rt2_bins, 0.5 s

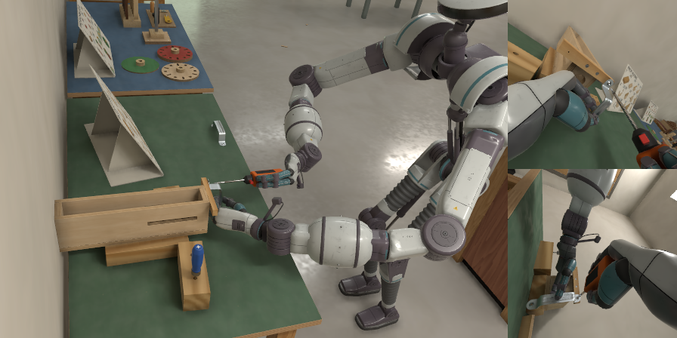R 748 116 961, 99 7 -10, -1 87 49, 36, tips 14 30 152, 29 84 155, 7 88 154. L 871 129 896, 5 -96 -26, -100 -5 0, 2, tips 22 -45 153, 30 -67 154, 6 -66 154. Base. Camera 1193 1219 1888, -29 -75 -60, -96 26 13

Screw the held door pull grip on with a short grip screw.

0 137 128 129 128 128 128 211 128 128 128 128 128 128 128 128 128 128 128 128 128 128 128 255 128 128 128 128 128 128 128 128 128 128 128 128
